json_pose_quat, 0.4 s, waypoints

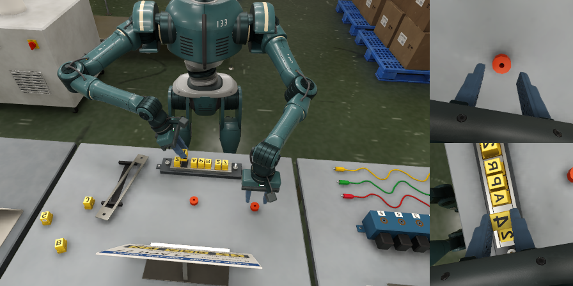R 420 -75 96, 4 45 -89, 100 -10 0, 25. L 593 168 56, 0 0 -100, -9 -100 0, 45. Base. Camera 1100 9 822, -71 3 -71, 2 100 2
{"right": {"position": [0.420, -0.075, 0.096], "rotation": [0.155, -0.720, -0.654, -0.170], "gripper": 0.025}, "left": {"position": [0.593, 0.168, 0.056], "rotation": [0.002, 0.999, -0.044, 0.001], "gripper": 0.045}, "base": [0.000, 0.000, 0.000]}

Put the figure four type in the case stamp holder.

{"right": {"position": [0.420, -0.077, 0.080], "rotation": [0.154, -0.722, -0.655, -0.165], "gripper": 0.001}, "left": {"position": [0.594, 0.168, 0.041], "rotation": [0.004, 0.999, -0.044, 0.006]}}
